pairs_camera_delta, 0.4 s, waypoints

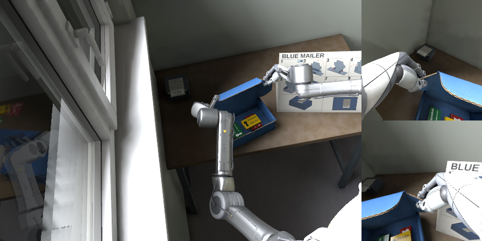R 393 -176 1717, -49 51 71, 11 -77 63, 0, tips 17 41 135, 25 55 135, 7 56 136, -11 57 131. L 131 -54 1686, 54 1 84, 81 28 -52, 0, tips 17 -43 134, 25 -56 135, 6 -59 135, -11 -60 131. Base. Camera 2373, -15 -55 -82

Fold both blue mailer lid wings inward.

R: position x=-6 y=+14 z=-6 rotation rx=-2.2 ry=+5.4 rz=+15.3 thumb thumb_x=+0 thumb_y=+14 thumb_z=-4 index index_x=-1 index_y=-5 index_z=-2 middle middle_x=-1 middle_y=-6 middle_z=-3 ring ring_x=+0 ring_y=-1 ring_z=-1 | L: position x=+16 y=+2 z=-2 rotation rx=-1.8 ry=-3.4 rz=-14.9 thumb thumb_x=+2 thumb_y=-13 thumb_z=-4 index index_x=-2 index_y=+8 index_z=-3 middle middle_x=+0 middle_y=+4 middle_z=-2 ring ring_x=+0 ring_y=+3 ring_z=+0 | base forward=+0 left=+0 turn_left=+0.0
